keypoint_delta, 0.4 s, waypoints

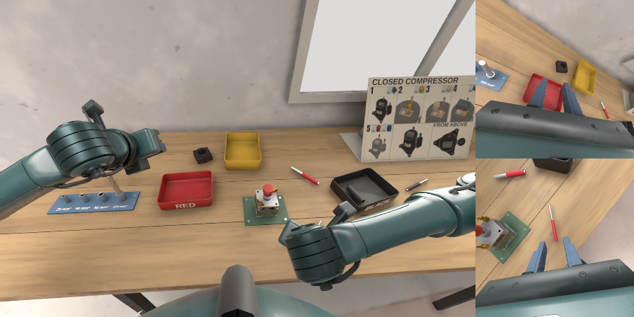R 166 449 209, 32 84 45, 80 2 -60, 33. L -201 309 372, 5 64 76, 94 -29 19, 30. Base. Head 0 42. Camera 525, 0 67 74, 100 0 0

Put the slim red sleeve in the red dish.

R526559539499500499499500499 L500500500500500500500500500 B500500500
